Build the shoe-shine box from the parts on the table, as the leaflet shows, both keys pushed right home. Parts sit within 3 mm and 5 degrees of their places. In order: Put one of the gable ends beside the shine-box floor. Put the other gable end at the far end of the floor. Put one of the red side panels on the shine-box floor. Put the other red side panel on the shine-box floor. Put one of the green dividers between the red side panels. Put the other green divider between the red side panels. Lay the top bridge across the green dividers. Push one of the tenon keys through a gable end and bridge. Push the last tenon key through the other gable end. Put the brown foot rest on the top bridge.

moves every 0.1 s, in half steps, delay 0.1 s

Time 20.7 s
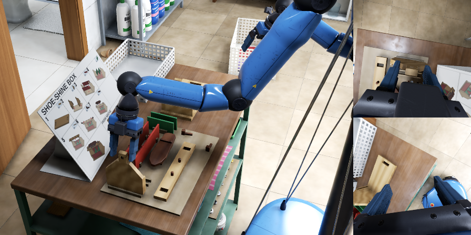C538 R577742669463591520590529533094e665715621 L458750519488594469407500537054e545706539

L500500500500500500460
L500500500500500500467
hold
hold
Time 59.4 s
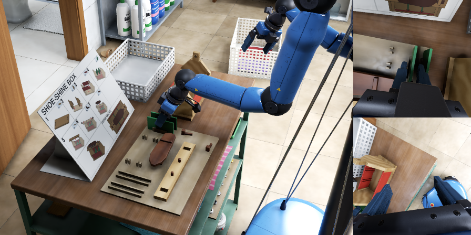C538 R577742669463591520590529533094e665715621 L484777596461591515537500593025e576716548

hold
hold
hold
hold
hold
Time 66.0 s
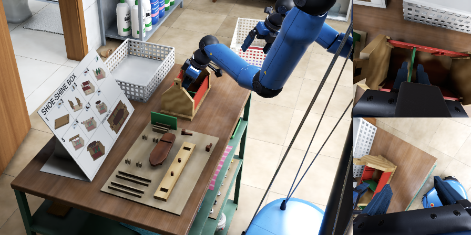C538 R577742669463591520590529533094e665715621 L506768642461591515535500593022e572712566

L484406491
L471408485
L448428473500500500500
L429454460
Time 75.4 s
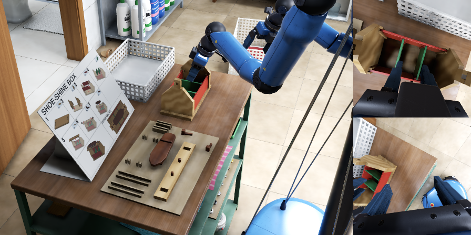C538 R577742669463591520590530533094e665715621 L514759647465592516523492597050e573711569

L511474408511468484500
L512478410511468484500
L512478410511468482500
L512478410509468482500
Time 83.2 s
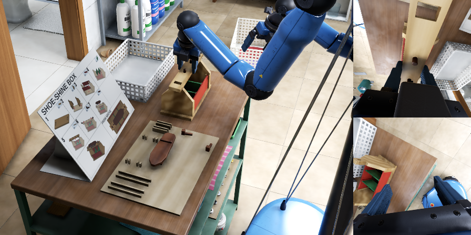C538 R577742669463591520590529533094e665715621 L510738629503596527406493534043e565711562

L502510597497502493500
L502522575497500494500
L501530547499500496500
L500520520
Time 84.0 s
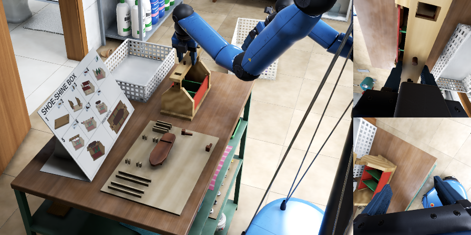C538 R577742669463591520590529533094e665715621 L510743650509597524406500535043e557703577

hold
L500506500
L500510500
L500512498
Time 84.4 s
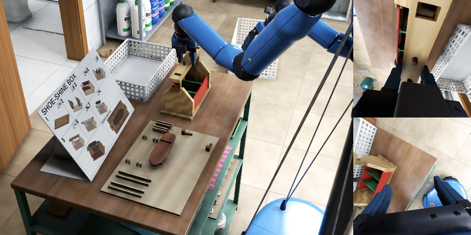C538 R577742669463591520590529533094e665715621 L510745650509597524406500535043e557703577

L500512498
L500508500
L500502500
hold
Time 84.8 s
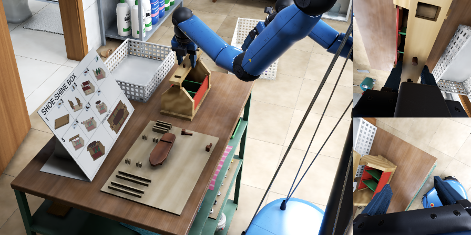C538 R577742669463591520590529533094e665715621 L510747650509597524406500535043e557704576

hold
L500520500
L500540500
L502540500
L502528500
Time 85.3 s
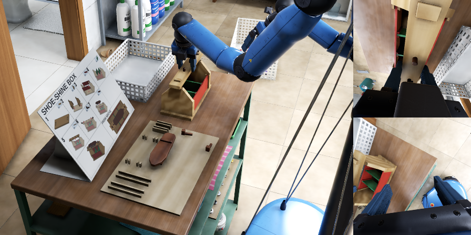C538 R577742669463591520590529533094e665715621 L510752650509597524406500535043e557704576

L500514500
hold
hold
hold
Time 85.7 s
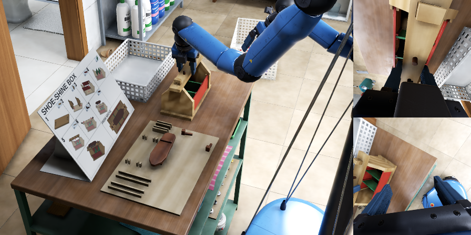C538 R577742669463591520590530533094e665715621 L510755650509597524406500535043e557704576

L500502500500500500517
hold
hold
L500502500
hold
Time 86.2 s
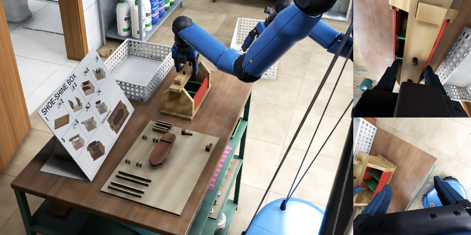C538 R577742669463591520590529533094e665715621 L510755650509597524406500535060e557704576

hold
hold
L500470500
L502444498500502500478
L513442485499510506500
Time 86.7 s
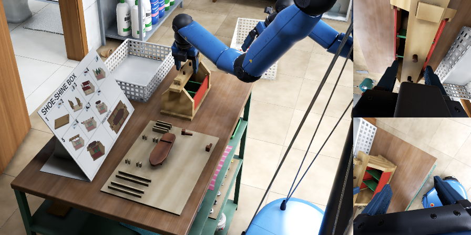C538 R577742669463591520590529533094e665715621 L510751650509597524406500535060e557704576

L529452468498518513500
L539470458499526516500
L544486451497530517500
L547496448497532517500
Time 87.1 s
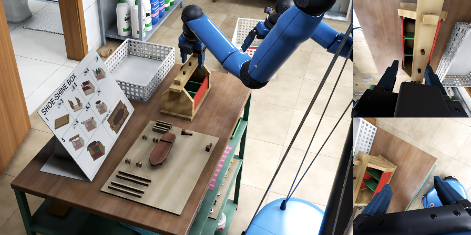C538 R577742669463591520590529533094e665715621 L516742643503597523413491549060e562708572

L546500451497532519500
L542504451495532519500
L538506452493532518500
L532508451493532518500
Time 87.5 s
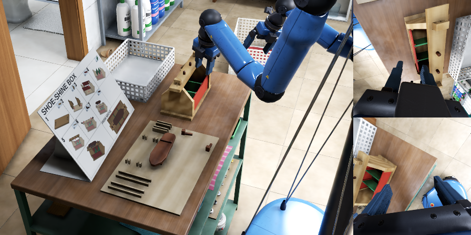C538 R577742669463591520590529533094e665715621 L526742632494598521430481569038e573713561

L524512453493532518500
L513516453493530518500
L506520454491530518500
L496526456491532518500
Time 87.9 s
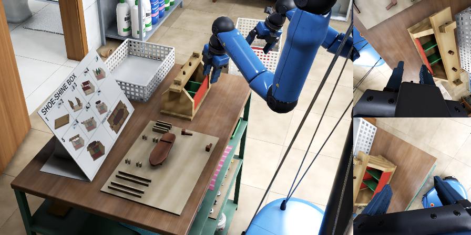C538 R577742669463591520590530533094e665715621 L530745621485597518451477584038e581716551

L486530456491532516500
L473536456489530516500
L466540458489530518500
L455546458489530518500
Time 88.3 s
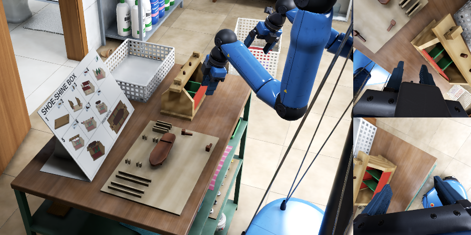C538 R577742669463591520590530533094e665715621 L526752612477596515476479595038e587717543

L446550459489530516500
L442552460487530517500
L442552460485530517500
L442552460485530517500
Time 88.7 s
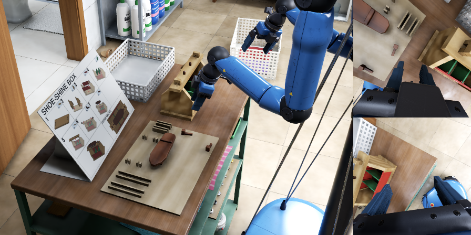C538 R577742669463591520590530533094e665715621 L515764603468594513501487599038e590717539

L444550462487528517500
L453542466488524514500
L465532474490518510500
L479516486493510505500
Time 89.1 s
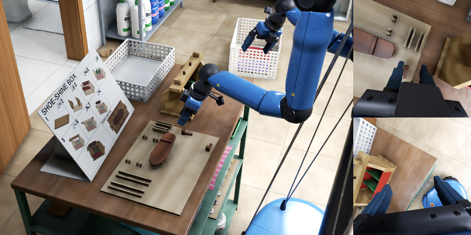C538 R577742669463591520590529533094e665715621 L503774595460591511522498598038e590717539

L493504495
hold
hold
L502520500500496502500
L502542498500494502500
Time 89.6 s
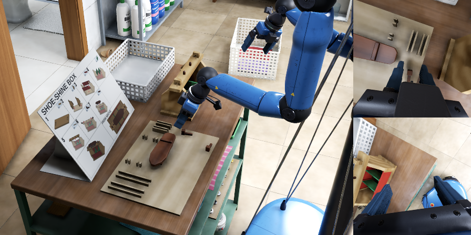C538 R577742669463591520590529533094e665715621 L502775594459591510524500597038e590717540

L502548500502494500500
L500542500
L500524500500500500500
hold
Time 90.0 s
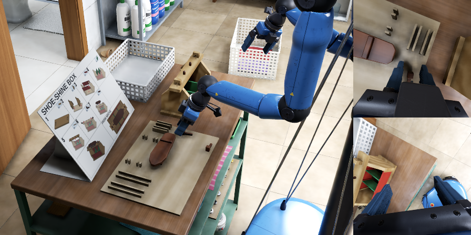C538 R577742669463591520590529533094e665715621 L502785593459591509521500598038e589717540

hold
L500500500500500500462
L500500500
hold
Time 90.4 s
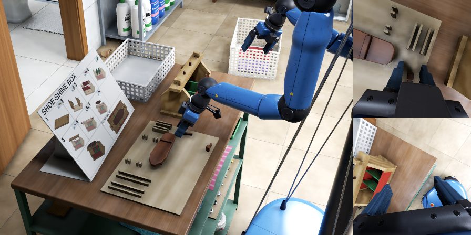C538 R577742669463591520590529533094e665715621 L502786593459591509521500598038e589717541

hold
hold
hold
hold
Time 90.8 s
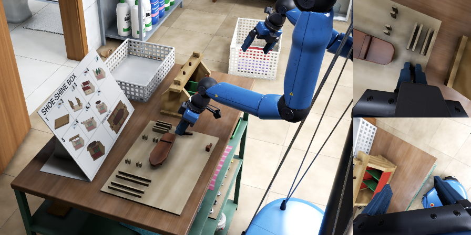C538 R577742669463591520590529533094e665715621 L502786593459591509521500598013e589717541

hold
L508468511498506498500
L515436526497514496500
L525422544495524495500
L536424560492532491500
